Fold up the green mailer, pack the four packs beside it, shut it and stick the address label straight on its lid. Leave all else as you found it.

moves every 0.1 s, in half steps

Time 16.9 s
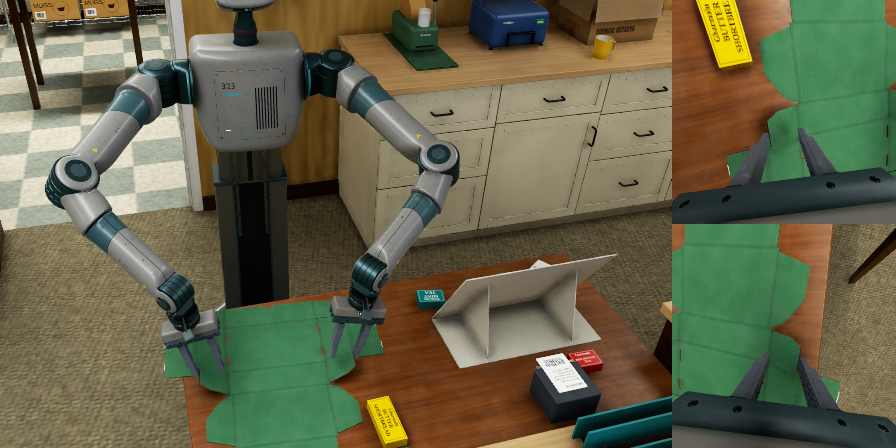C534 R426821552521598504404521482052e352706588 L509820567479598496404479481052e567716634

R562444515507500467500 L436444491493500533500e513502512
R576456516505500474500 L425456488495500526500
R590478518503500482500e538514490 L409478484497500518500
R599506518 L401508484
R590536518501500496500 L409538486499500502500
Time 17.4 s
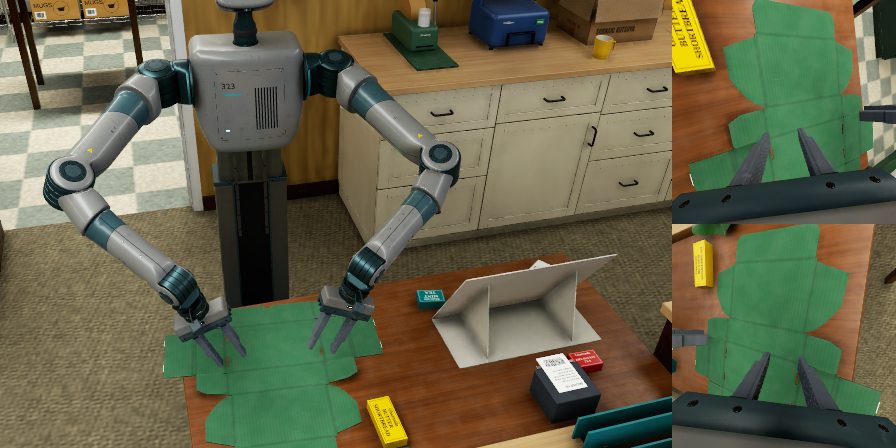C534 R443812555540591507410540483051e352708588 L493812564461592492410460482051e566718634

R574558516499500502500 L425560488
R551566512499500504500 L448566494499500496500
R529560508498500506500 L470560496500500494500
R513544506 L485544500e464520486
R505524503 Le478510490
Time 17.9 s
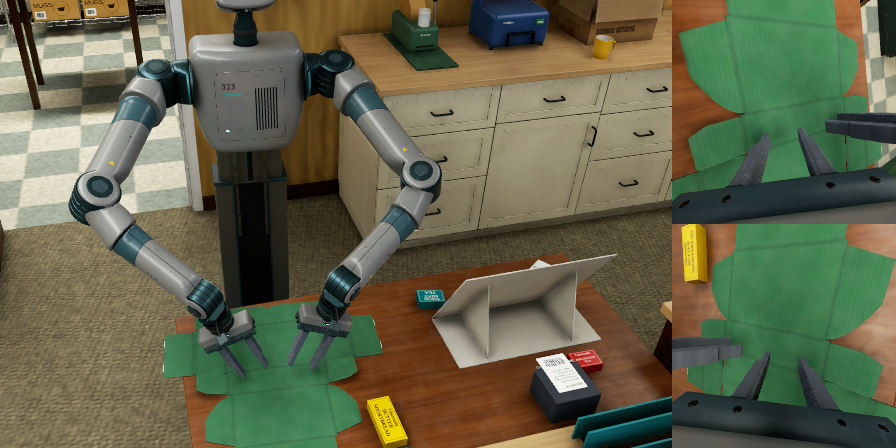C534 R454824557538592508409539483051e365716586 L482823562462592493409462483051e554725628

hold
hold
hold
hold
R474488497498500508500 L526488505502500492500
R442478491496500515500e489462493 L556478509504500485500
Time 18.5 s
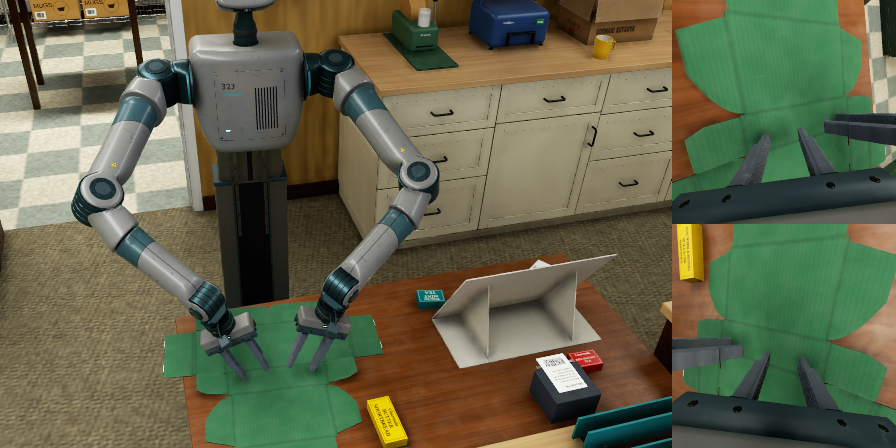C534 R453826557537593507409537483051e365716587 L482825562464593493409463483051e554725628

R399466481495502526500e473438493 L598468514505502474500
R371462478494502531500e464432495 L627468520506502469500
R355476476494502531500e459448499 L641482523506502469500
R359498477495500528500e457472505 L634502524505500472500
R398532485497500520500e478508506 L594532519
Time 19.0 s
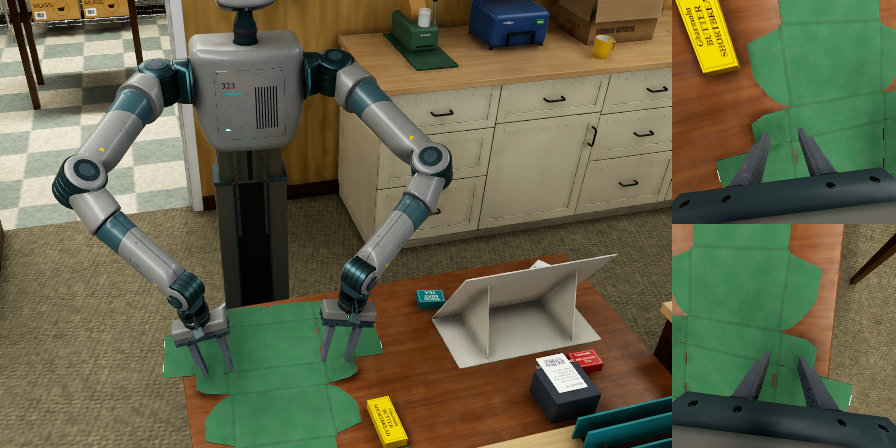C534 R429821552519598502403519482051e357704586 L506821566482598497403482482051e562715630

R446552492e505532503 L549552511503500490500
R492550500 L506548502
R514532504 L486530498
R515514504 L482512499
R509500505 L489500501
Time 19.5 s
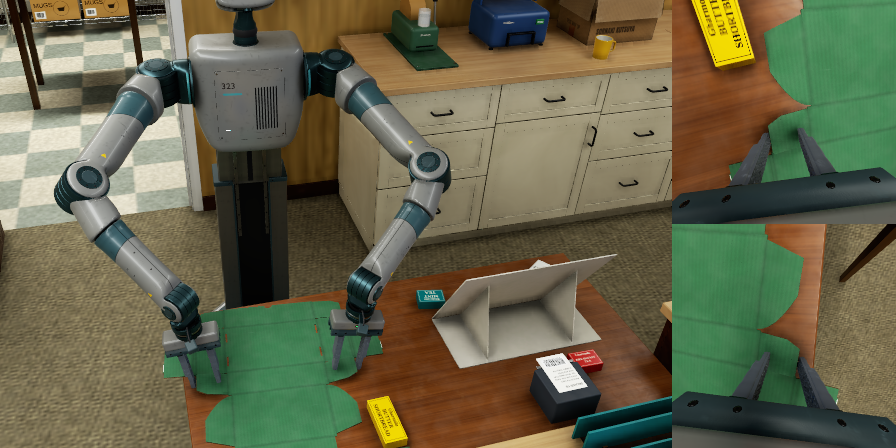C534 R424829551514599502403514482051e358709586 L511829566486599498403486482051e560719630

R505486503 L495488503
R505474503 L493476502
R510464503502500494500 L492464500498500506500
R512456503503500488500 L488456499497500512500
R517450507503500480500 L482450499497500520500
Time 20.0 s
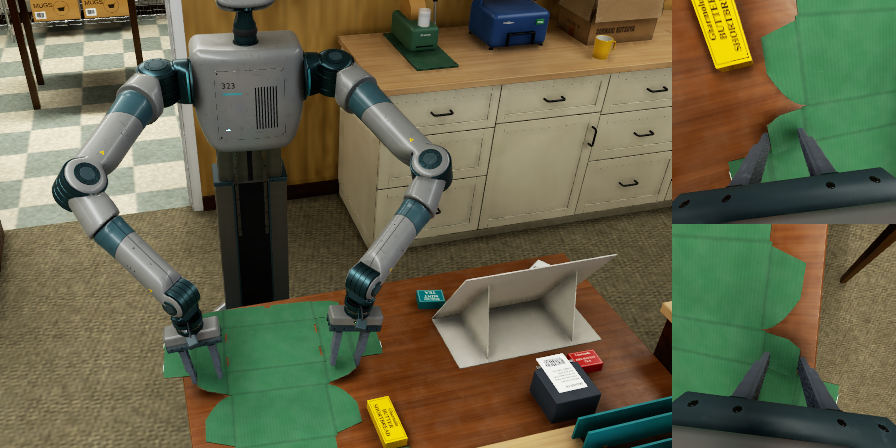C534 R425824551516599503403516482051e357706586 L509825566484599497403484482051e562717631

R523444508505500474500 L476444498495500526500
R533442509504500468500e455502513 L466442497496500532500
R545444510505500466500 L454444494493500533500
R565454513505500472500 L436452491495500528500e501508502
R583466516503500480500 L418466488497500520500e479504484
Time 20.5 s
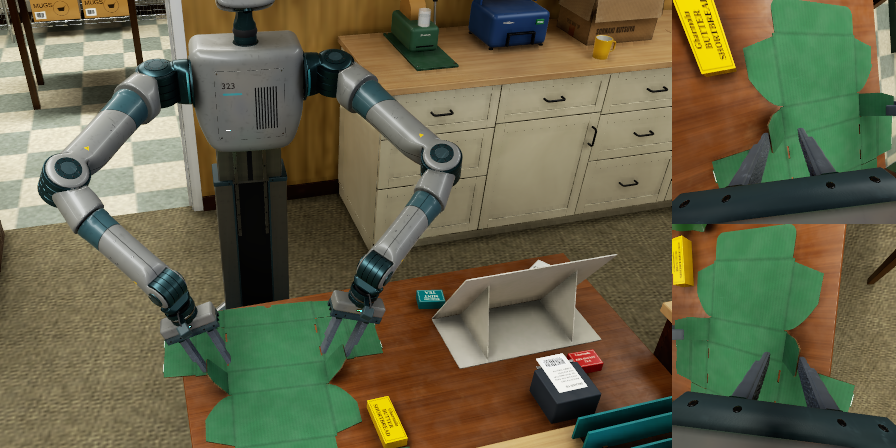C534 R431815552533594505407534483051e348706589 L503815565467594494407466483051e568717635

R594494519503500488500 L405494485499500512500
R596522520 L401522484
R585550517500500500500e582542487 L416550488500500500500
R565564513e579546490 L436566493
R539566508499500504500 L461566498499500496500
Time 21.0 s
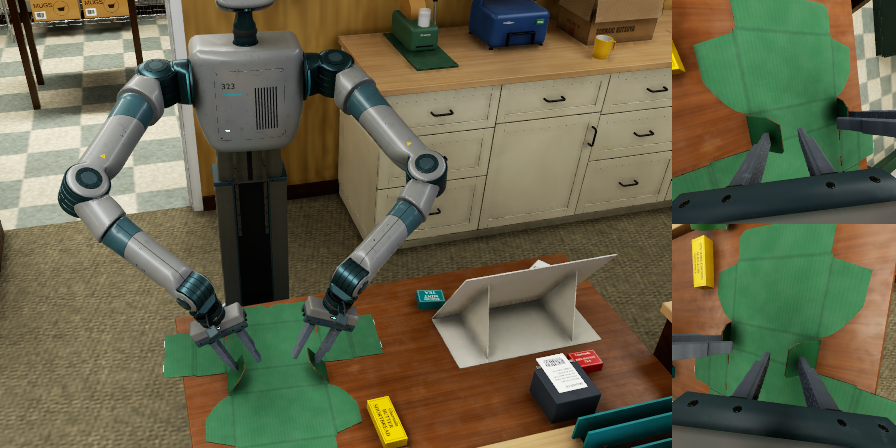C534 R451818556539592507410539484051e361711586 L484818561461592494410460483051e557722629

R519556507498500506500 L479556501500500494500
R507534504 L491534502
L498516501
R499504502
hold
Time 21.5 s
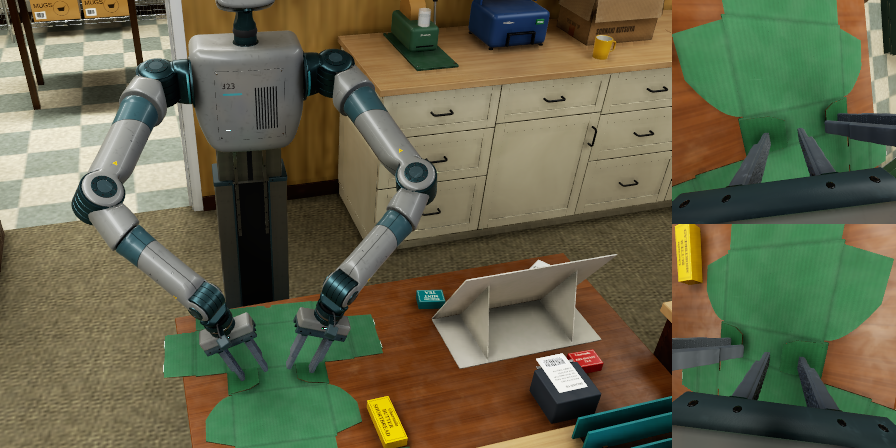C534 R453826556536593507409537483051e366715586 L481826561464593494409463483051e552725627

hold
L499502502
R498494501 L501496502
R493472502499500502500 L505476503501500498500
R484444500498500508500 L515446504502500492500
R466406497494500521500e498408485 L533408509503500480500e515418481
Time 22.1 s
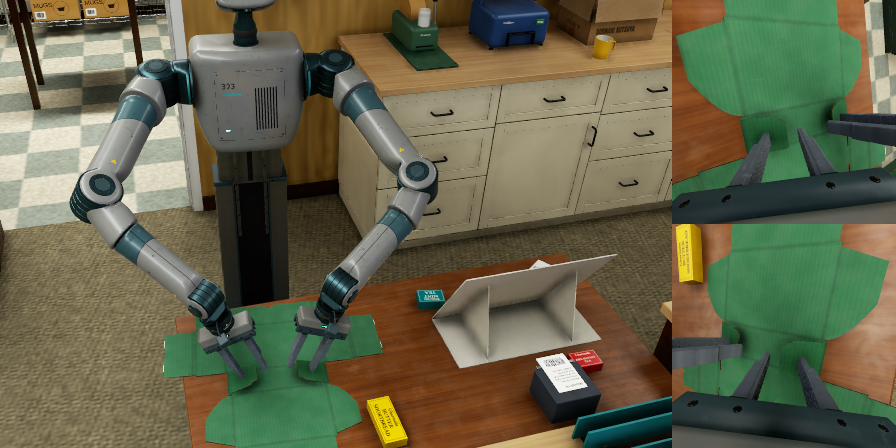C534 R452823556535593506408536483051e365713586 L482823561465593494408464483051e553723627

R444388501494500531500e500382484 L553386520504500468500
R411402522495500536500e484380491 L578402550505500466500
R380436544496500530500e445414506 L600434583506500469500
R362472566498500522500e406462520 L610472608506500477500
R354496579498500516500e382498532 L612494621504500485500
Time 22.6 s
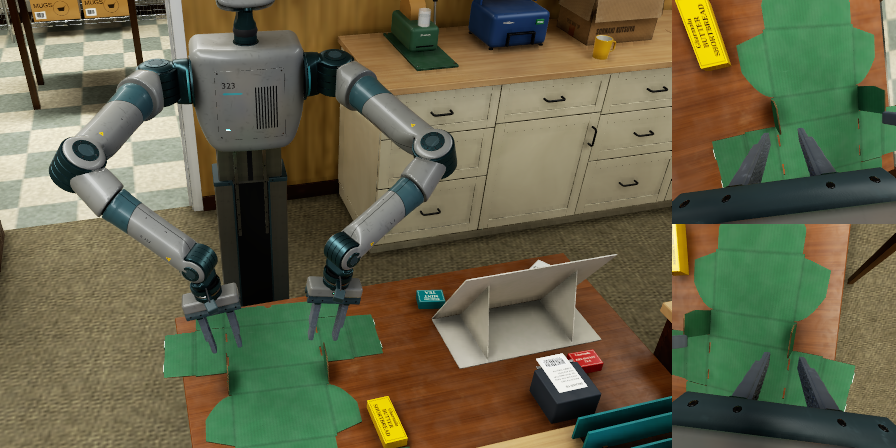C534 R434806561516599502403516482051e357692585 L498806572485599497403484482051e563704629

R352512580499500512500e366520545 L611510625503500488500
R354522575499500510500e375526549 L612522621
R362544558e391534549 L609544604504502493500
R380560538501500504500e408552550 L601560579
R406566520501500504500e436554539 L582566549
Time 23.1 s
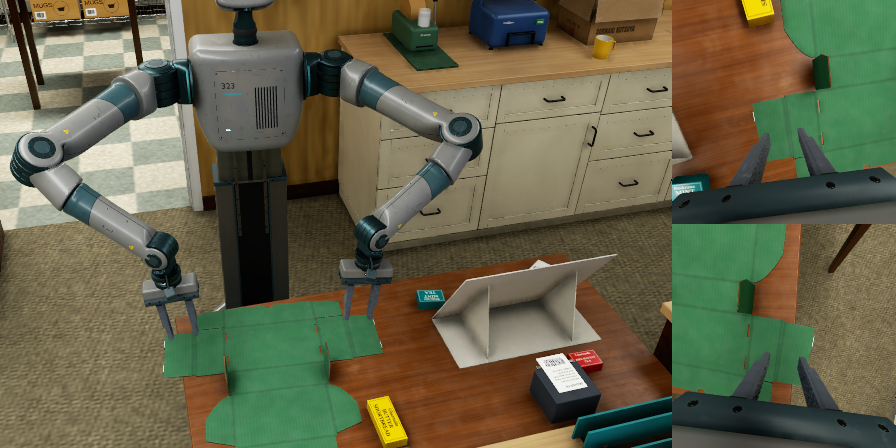C534 R405812574510600501402510482051e331697595 L520812595491600498402490482051e581703646

R434556505e462548527 L561556527501500498500
R463534498e484526512 L534536513
hold
hold
hold
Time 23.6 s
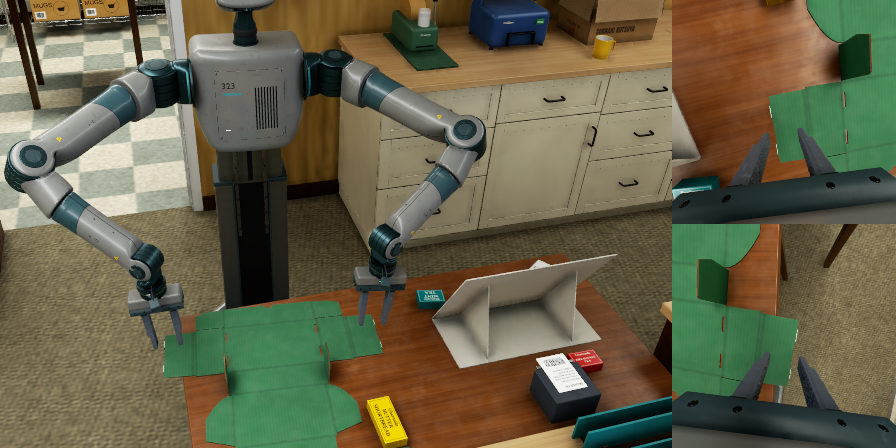C534 R397820574509600501402509482051e326703598 L528820598491600499402491482051e584706650

L499498502
hold
hold
hold
L500500500
R501500502
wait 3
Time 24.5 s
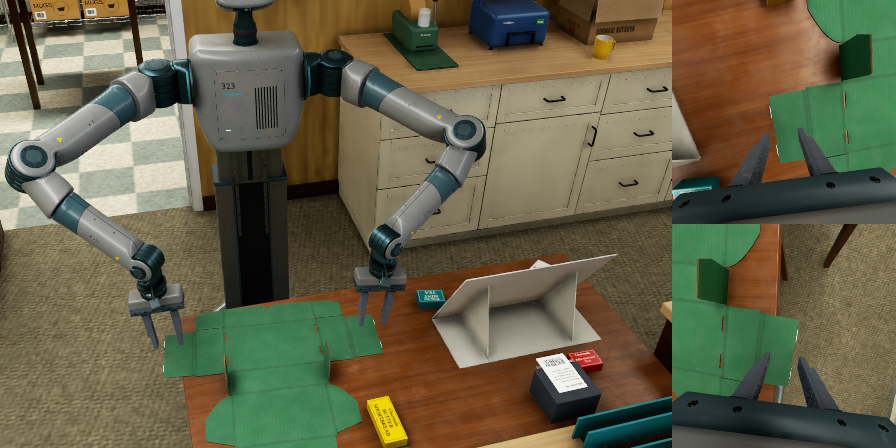C534 R397820574508600501402508482051e326703598 L528820598491600499402491482051e584706650

R499502502 L499502502
R501522502 L497522503
R501546502 L497546503
R503558503 L498558501
R504554501 L498554501
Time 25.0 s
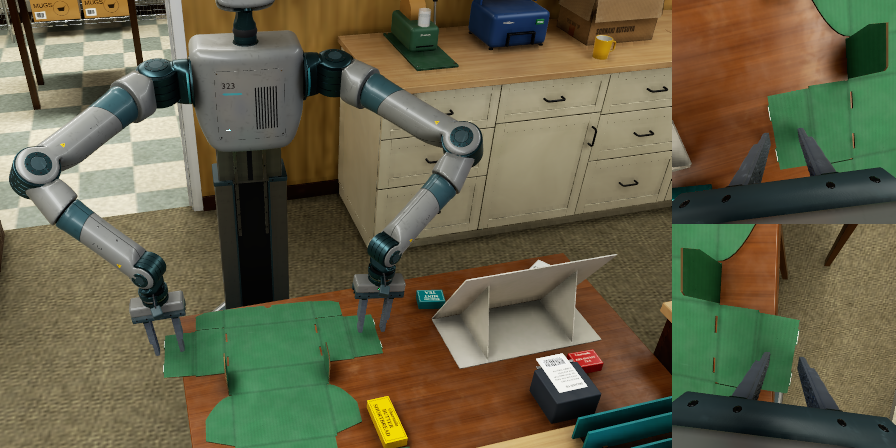C534 R397827574508600502402508482051e328707598 L528827598491600499402491482051e583710649

R512534503 L490534499
R517516505 L482516499
R515502506
R509498505 L485500500
R503488503e505492495 L489492501
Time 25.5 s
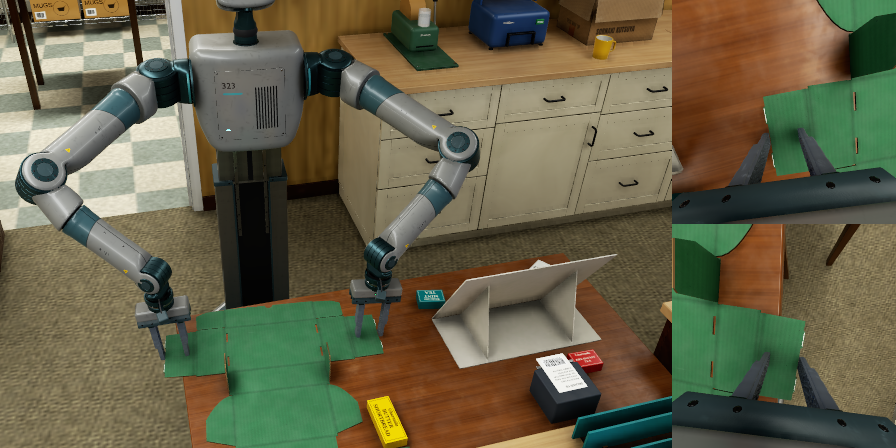C534 R400830575508600501402508482051e331710597 L526830598493600499402493482052e580713647

R504476501501500496500e499484498 L489480501498500506500
R508460502501500488500 L488462499499500512500
R515448506503500480500 L486448498496500522500
R521440508503500472500 L478440498494500529500
R531438508505500466500 L469438500493500535500
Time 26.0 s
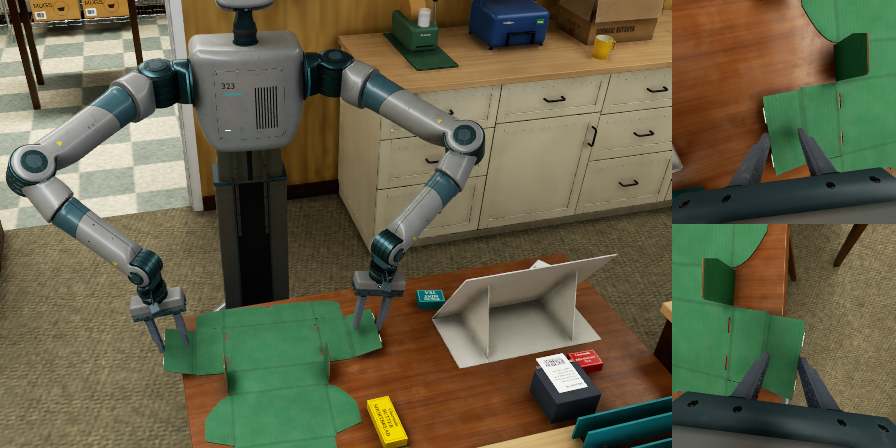C534 R400823575516599503403516483052e326706599 L525824597484599497403484482052e584710651

R543438509506500462500 L456436494494500538500
R553440510506500462500 L444438493494500538500e519496528
R569448512506500471500 L428448489496500530500e505496505
R577462514504498478500 L420462489496500522500e490502485
R563480513 L436482491e485508479
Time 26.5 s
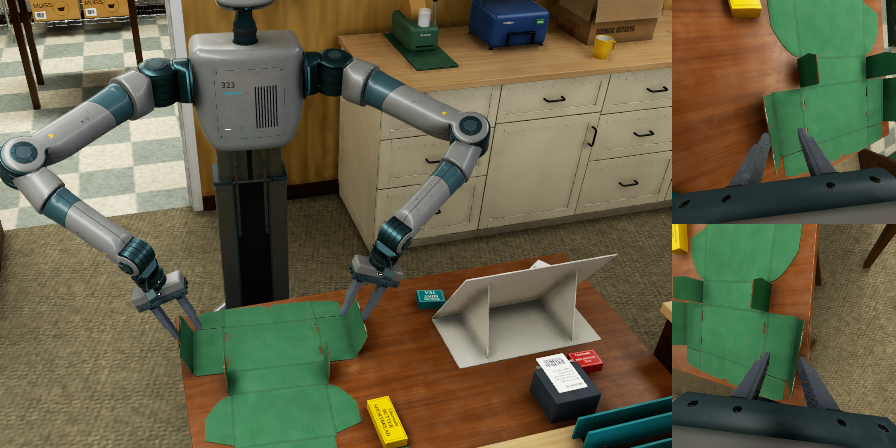C534 R411811577536593506408537483051e320704603 L514811595464593493409463483051e588708656

Le489510487
hold
hold
hold
hold
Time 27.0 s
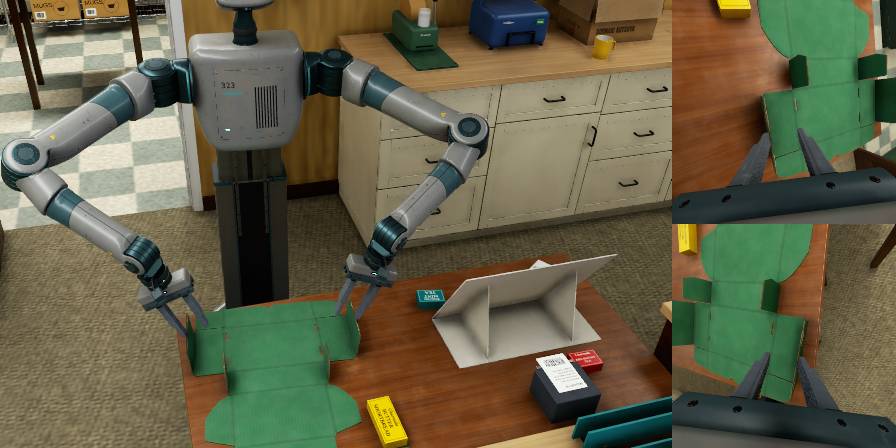C534 R414810578538592507409538483051e321704602 L511810595463592493409462483051e587708655

R476508498498502508500 L523510506502502492500
R448506492497500518500e499478498 L551508512503502482500
R432482492493500533500e507454489 L568484516505500466500
R435452501492500544500 L560452522507500458500
R465442544492500539500 L517442552507500460500
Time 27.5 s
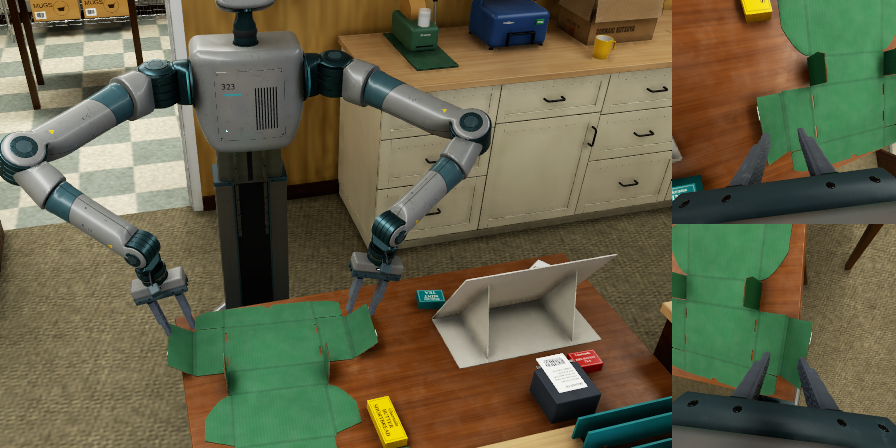C534 R406808576524597504405524482051e322699601 L519809596476597496404476483051e588704654

R497458595494500529500 L470456589504500470500e484464473
R523486637497500518500 L432484621503500482500e487492480
R533508648499500510500 L420506630501500490500e481516478
R535546625500500506500 L425544608e475548477
R531578591 L440578577e468566473
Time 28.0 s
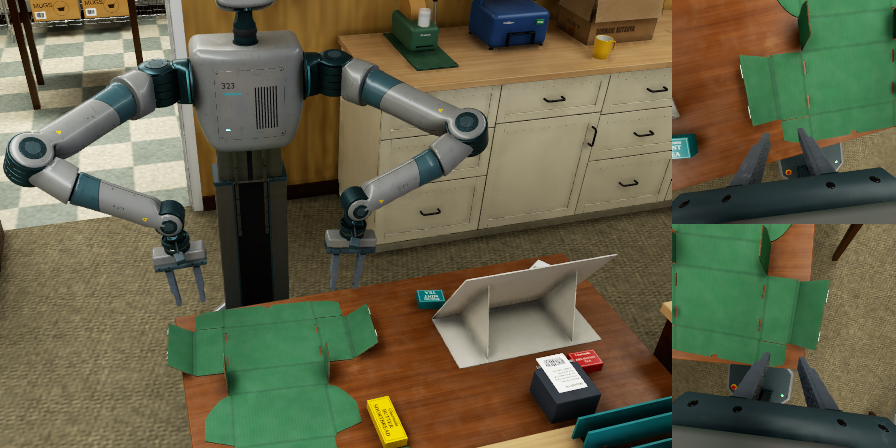C534 R409807601509600501402509482051e327698597 L507807619491600498402491482051e585702650

R526590550 L459590539502500499500
R519578522500500500500 L475578514
R511548505 L487548501
R504524501 L495524503
R501506502
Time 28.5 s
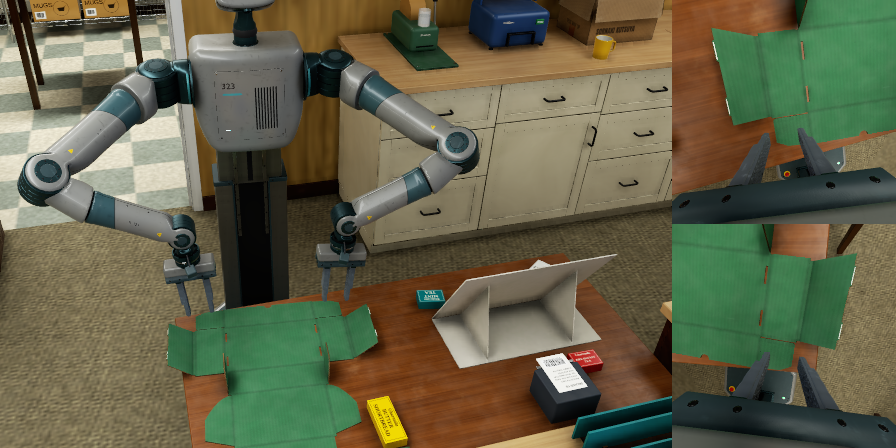C534 R412820605508600501402509482051e333710595 L503820622492600499402492482051e580712646

hold
hold
hold
R499524502 L500524500
R501548502 L500548500
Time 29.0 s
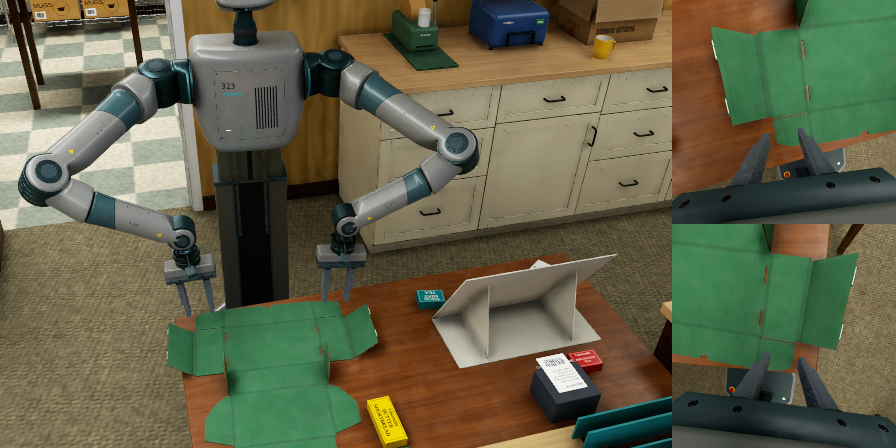C534 R412821605509600501402509482051e333710596 L503821622492600499402492482051e580713646

R501562504e521540499 L498562501
R503554503 L496554501
R511534505 L488534499
R519516505 L482516499
R519504507 L482504499
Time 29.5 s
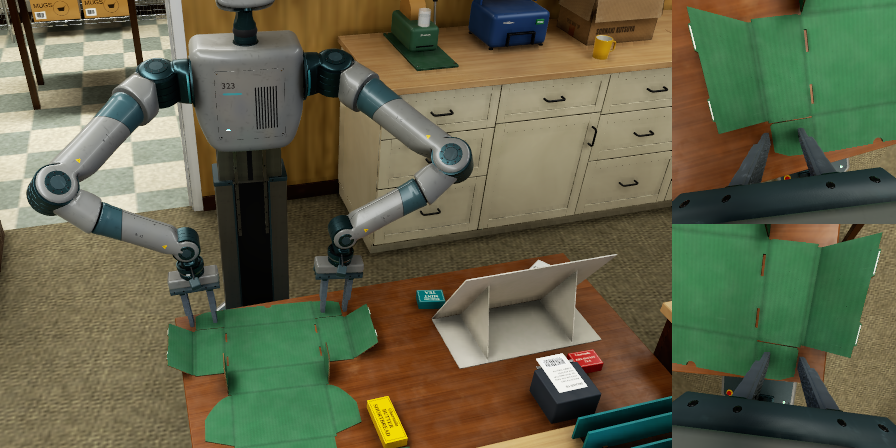C534 R414830606508600501402508482052e337716595 L502830621492600499402492482052e577720645

R513500506 L485502500
R508492502 L492492500
R506478502501502496500 L490478499498502506500e506484500
R510462503501500488500 L488462499496502514500
R513448506504500478500 L484448500496500522500
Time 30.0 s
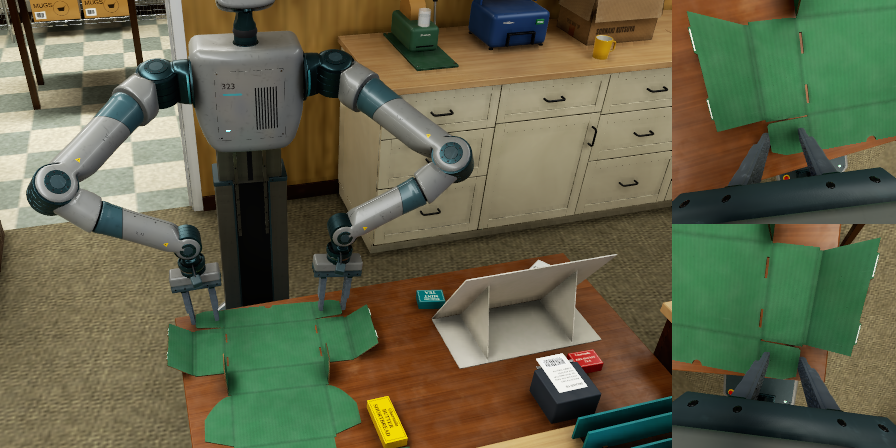C534 R415827606510600501402510483052e337716595 L501827621490600498402490483052e577718645

R521440508504500470500 L477440500494500529500
R529434508505500464500e439468527 L469436498495500536500
R541434509506500462500e446470525 L458434495493500540500
R555438511506500462500 L444438491493500540500
R575450514506500469500 L424450490494500531500
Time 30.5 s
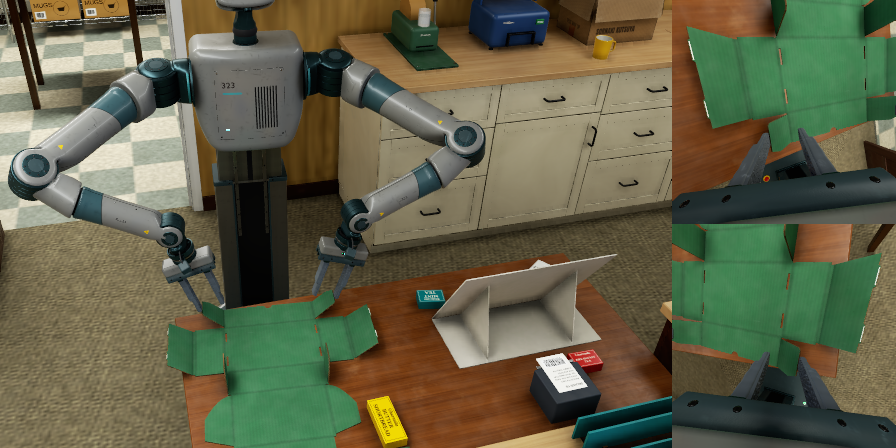C534 R419815607529596505406530483052e326709600 L496815620471595495406470483052e585713654

R592468519505500474500 L407468485496500524500e480514476
R604500520 L393500484498502516500e452534448
R606538520 L391536483e436556439
R588572518501500496500 L409572486e431574448
R563598513501500502504 L436598491500498500504e436580462
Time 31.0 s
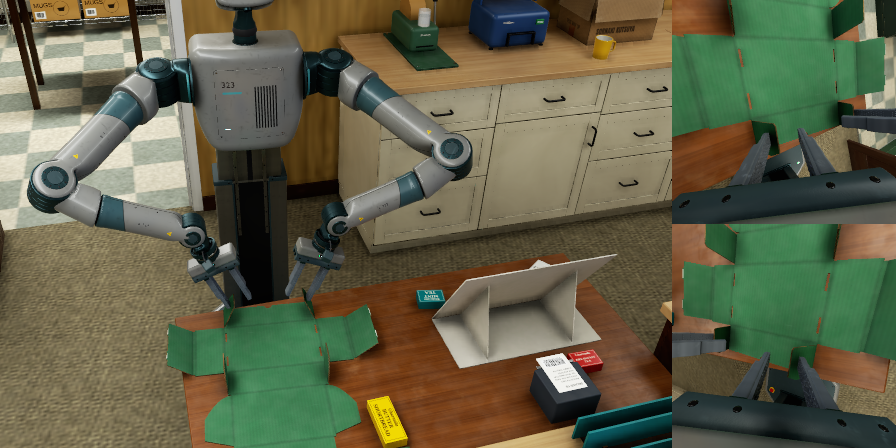C534 R440817611538592507409539484051e337716595 L476817617462592494409461484051e577718645

R544572506 L455574492498498499500e452560477
R523550508497500503500 L477550502499500496500
R506530508 L490530506
hold
hold
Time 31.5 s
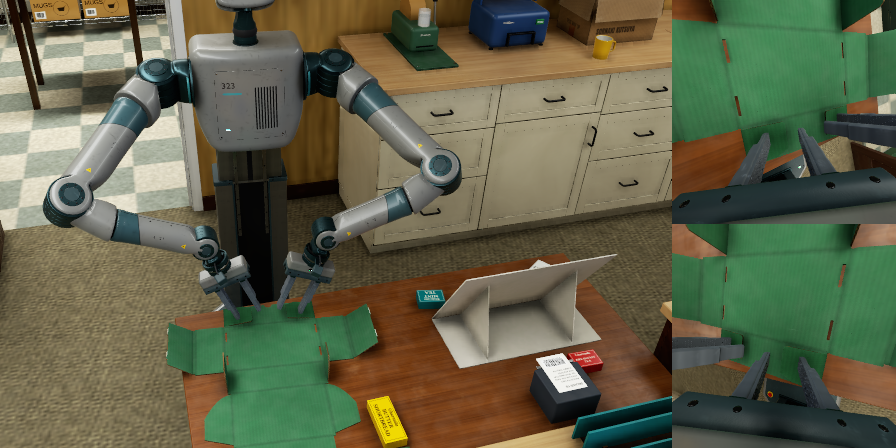C534 R444826611536593506409537484051e344725595 L471826616463593494409463484052e570726641

L499502502
hold
hold
R498490501 L505478503499500498500
R494478500499500502500 L514452504500500494500
R490460499499500504500 L529414506503500482500
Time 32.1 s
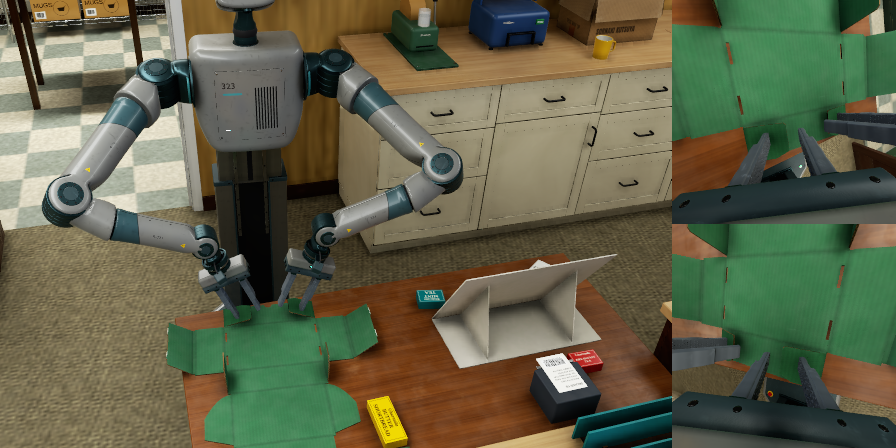C534 R443824611536593506408536484052e344724595 L473822616465594494408465484052e571725641

R485446500498500508500e500454485 L544392508504504470500e498406462
R478432498496500514500e508440479 L546398512502524463500e484396450
R472424497497500520500 L544422514495548464500e471400447
R475422485496500530500 L536454514492570469500
R485428471495500534500 L526476511490580477507
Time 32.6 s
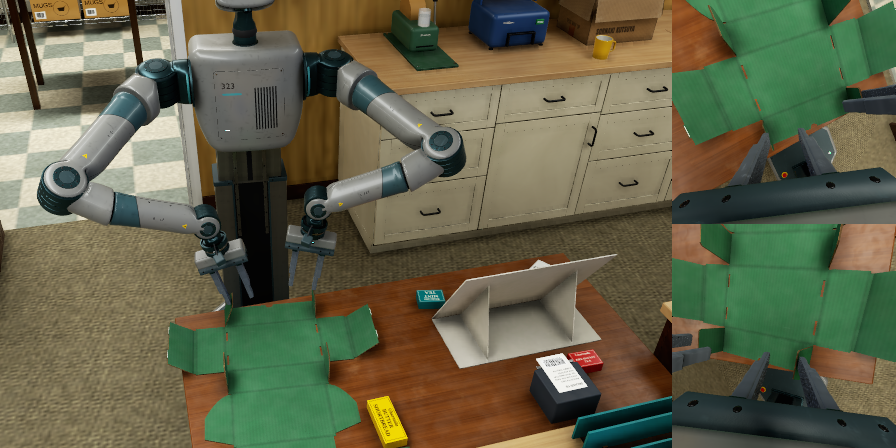C534 R438810609524597504404524483052e345712591 L481805618486599497401487510052e568707633

R510450455495500534500 L522490510491586481500
R536474443497500528511 L518496511492586483508
R555492436496500524500 L516496509490586485500e468460473
R559504433497500520516 L516496509490586485507
R560516438496500515500 L516494509490586485500
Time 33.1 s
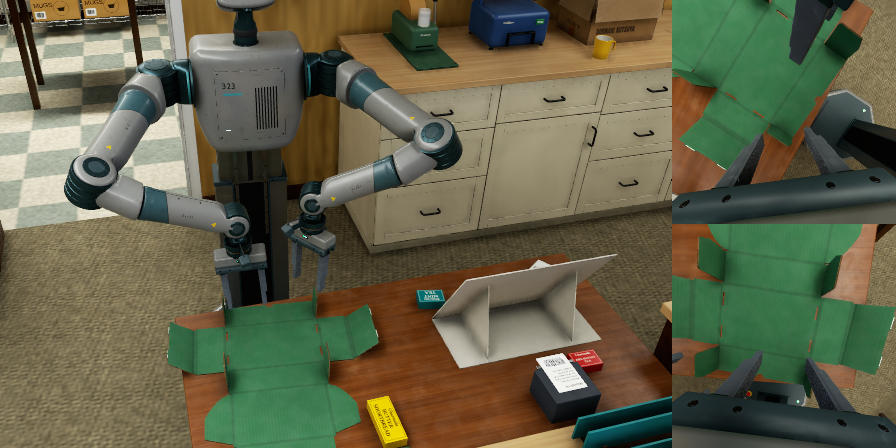C534 R447806597505600501402505483078e365703584 L485804620496600495425500567074e563698627

R559528443497500512515e598510491 L514494508490588485508
R556542453497500510500 L514494508490586483500e486490490
R550550460498500506515 L512502507490584485508
R541554472 L511534507491568487500e498542501
R533550478498500499512 L507570506494550490507e500576506
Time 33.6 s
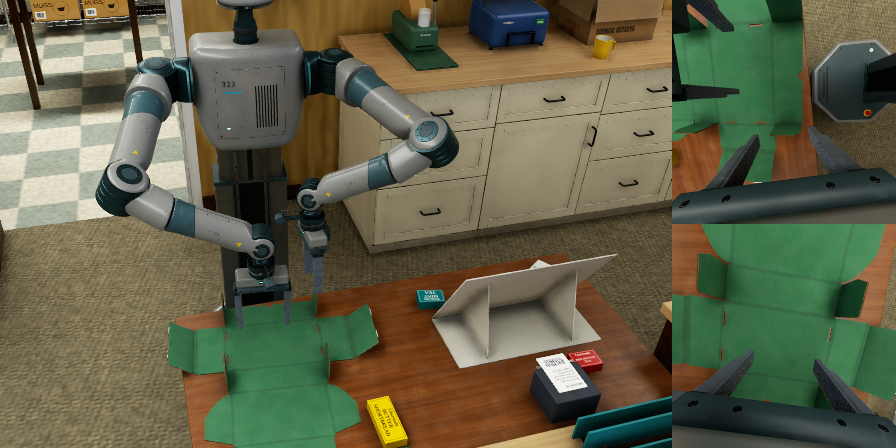C534 R457814588499600501402500483108e382707584 L488805621501599490471510595090e560695625

R523542485 L503584503e502584509
R517528490498500499505 L501574502499512498503
R509518496 L499546502
R504508499498500499503
hold
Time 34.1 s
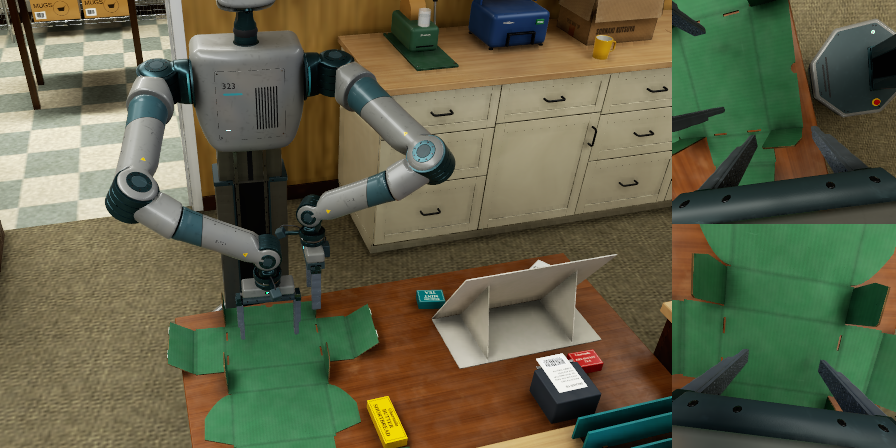C534 R461821586499600500401499483128e386712584 L488818621502599488483512598100e559708626

L499500502
hold
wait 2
R499514504 L501498498e507502504
R501532504 L503498495e512508509
R500548506 L505498491e517516515
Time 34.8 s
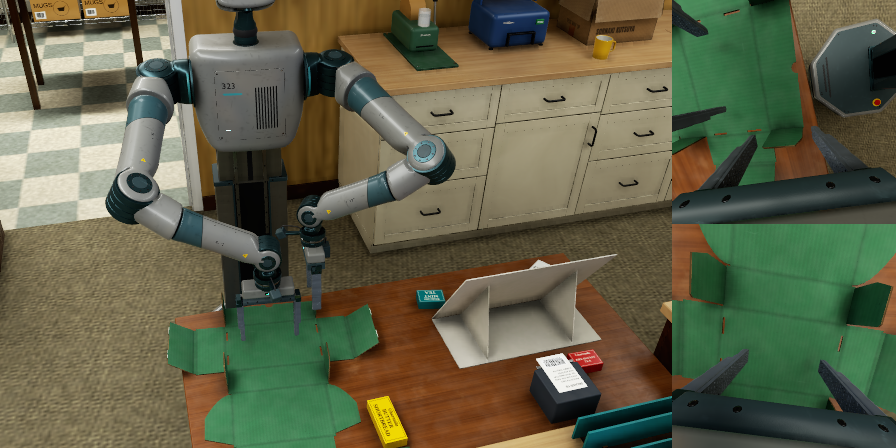C534 R461823586500600500402500483128e387713585 L489819621502599488483512598100e560709627

R503552505500502500500 L507498489e515514514
R501546504 L506500491500502500500e511510511
R499538502 L505498491
L504494485
R496516501 L504486476
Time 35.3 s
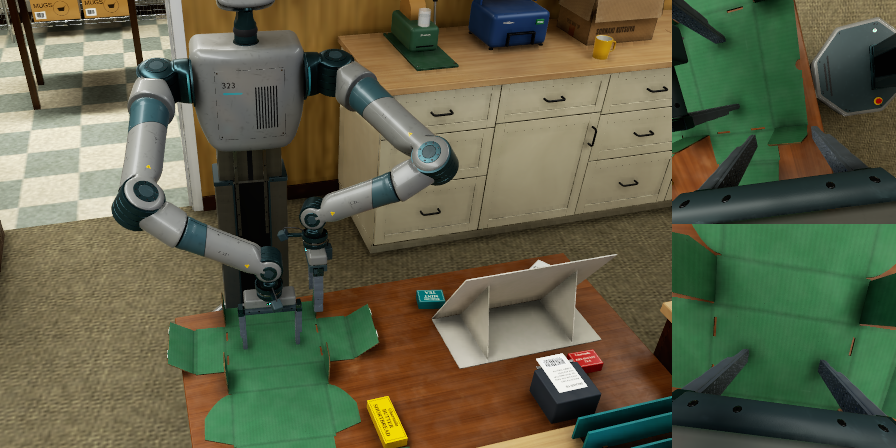C534 R461830587500600500401500484127e388719586 L490819619502599488484512598100e562710629

L504478468
L504470464
L505464458
L505462450
L508466440
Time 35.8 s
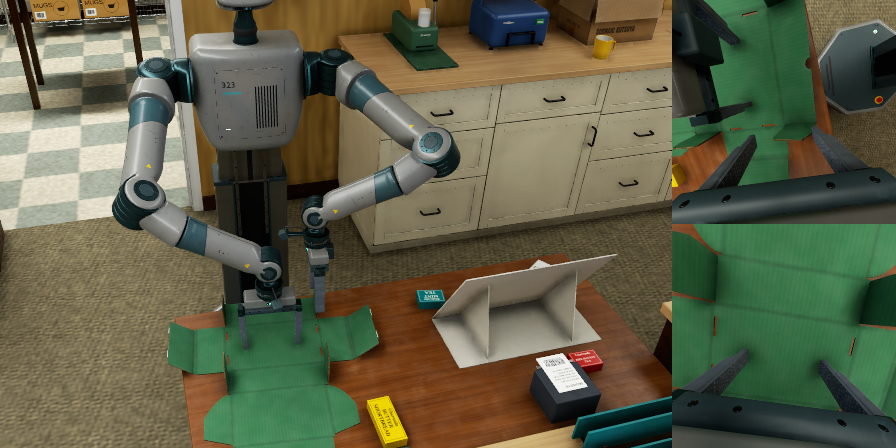C534 R461830586500600500401500484127e389719586 L491813612502599489484511598101e563704629

L508472434
L509482428
L511492422e487480488
L511506422
L512518426
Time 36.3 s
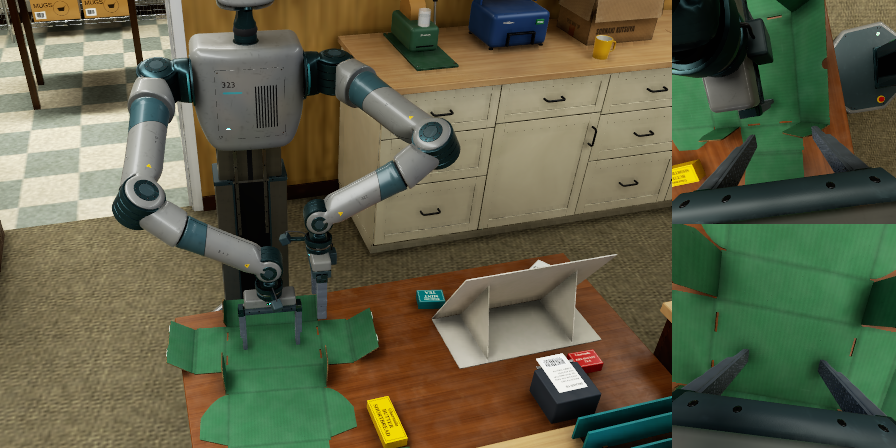C534 R461830586500600499401500484127e389719586 L493807599502600491484509598101e561698627

L511528435
L510536449
L508534469
L506530485
hold
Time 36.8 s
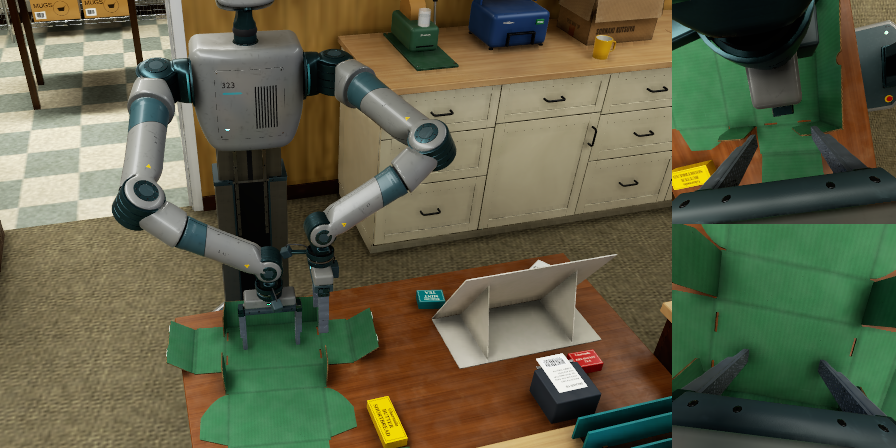C534 R461830586500600500401500484127e389719586 L494809589501600492484509598099e559698625

hold
hold
hold
L502500507
L504478501496500499500
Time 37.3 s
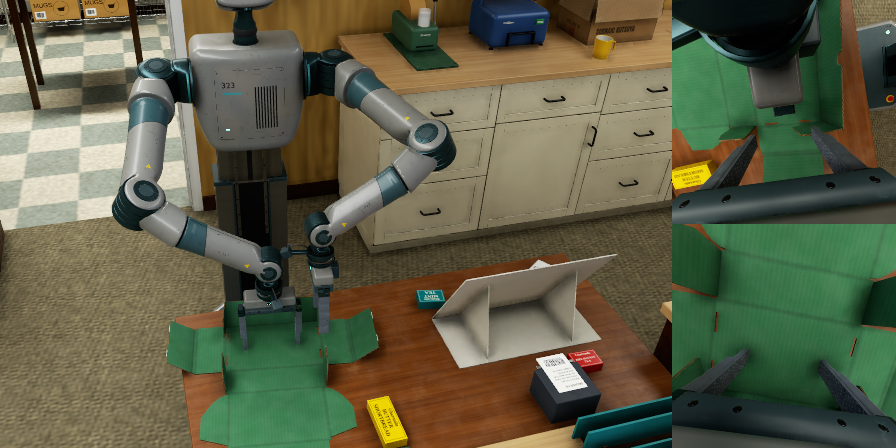C534 R461830586500600500401500484127e389719586 L494809589502600491483509598100e559698625

L510464470504500499500
L515456429514500502506
L518472403526500503500
L517490391531500506500
L513520404528500505511
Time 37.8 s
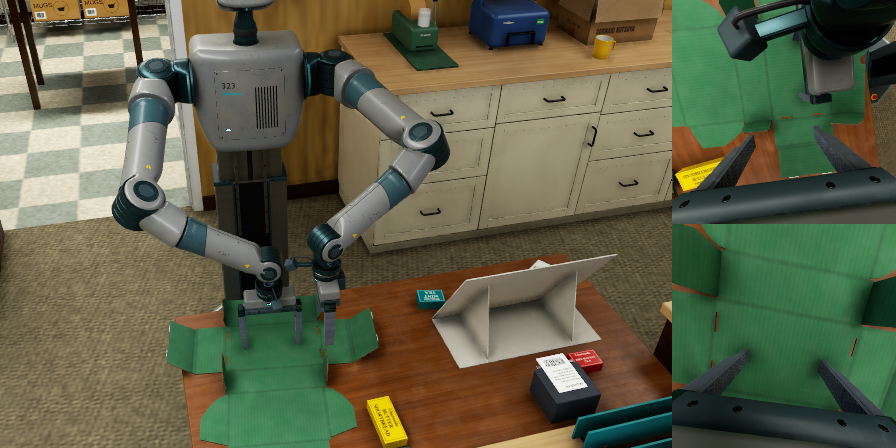C534 R461830586500600500401500484127e388719586 L498803573500600506483494598117e555696622

L509556434519500505500e430562467
L505580466510500503509
L504584486
L501564496
L500536500
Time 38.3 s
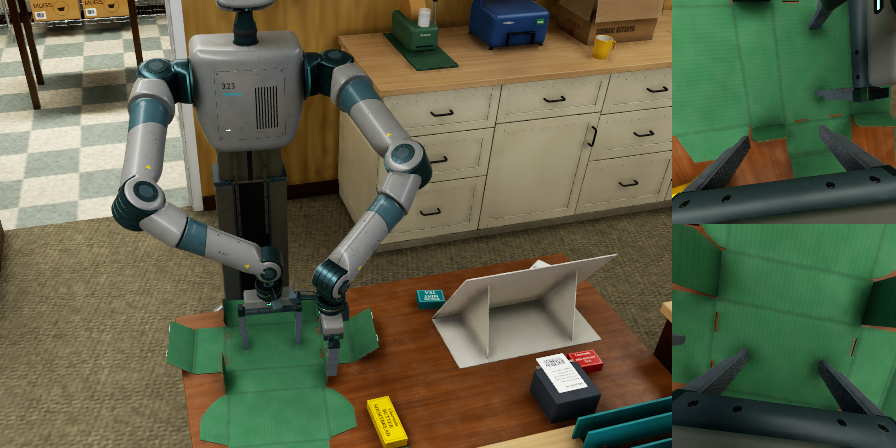C534 R461830586500600500401500484127e389719586 L499817567498599513484487598126e545708618

hold
hold
hold
hold
L494500507500504500500
L488496515500508500500
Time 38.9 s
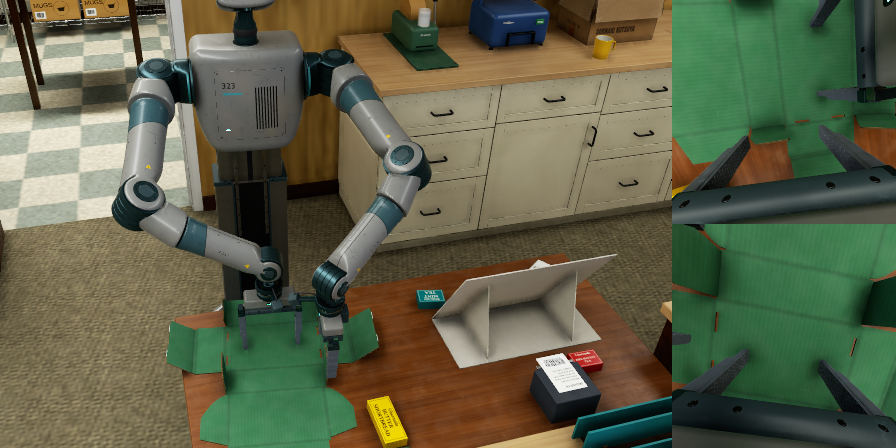C534 R461830586500600500401500484127e388719586 L499818567498599512484488598126e545709618

L486490521
L489482526
L492474531502502499500
L494466538506502500500
L494464544510502501500
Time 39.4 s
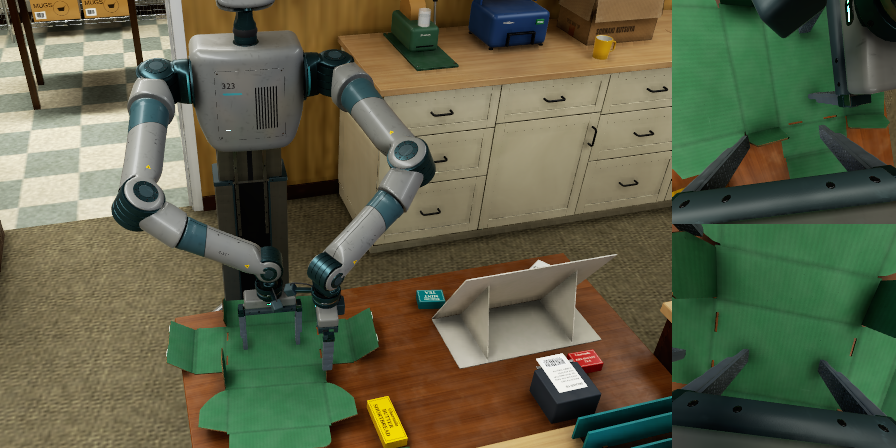C534 R461830586500600500401500483127e388719586 L496814571499599511487489599127e547706619

L493464548512500501500e512478503
L492464554514500502500
L491464558516500502500
L491470564516500502500
L490478568514500502500
